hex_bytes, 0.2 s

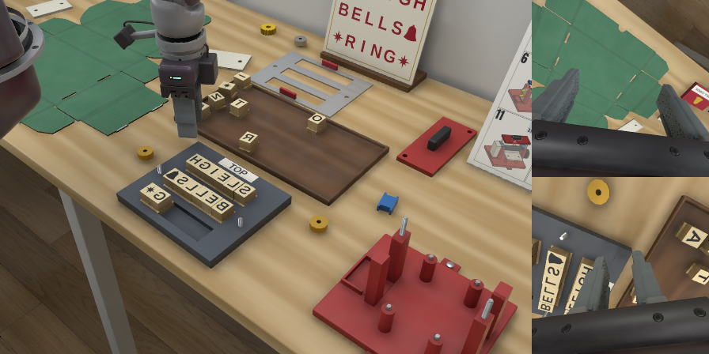R -121 532 732, -1 100 -1, 12 1 99, 30. L -503 344 932, 0 100 0, -95 0 30, 94. Base. Camera 1396, -1 66 75, 100 1 0

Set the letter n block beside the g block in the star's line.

7BAA587FF7FC8054A1AE77FC801802800800800000800800800
